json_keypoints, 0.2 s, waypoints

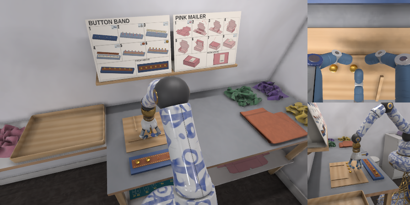R 536 20 48, -1 0 -100, 51 86 -1, 27, tips 0 -22 132, 19 10 132, -19 11 132. Base. Head -15 41. Camera 22 130 769, 73 -19 -66, -26 -97 0
{"arm": {"points": [537.8, 20.4, 167.9, 524.3, -0.1, 48.1, 548.2, 40.4, 47.7], "thumb": [0.0, -21.7, 132.2], "index": [18.6, 10.3, 132.4], "middle": [-18.5, 11.0, 132.4]}, "base": [0.0, 0.0, 0.000], "head": [-0.258, 0.722]}

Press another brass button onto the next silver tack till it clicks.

{"arm": {"points": [575.5, 9.0, 163.0, 563.3, -11.6, 43.1, 587.1, 28.7, 42.9], "thumb": [0.0, -22.4, 131.9], "index": [18.5, 9.8, 131.9], "middle": [-18.4, 11.0, 132.4]}, "base": [0.2, 0.0, 0.000]}
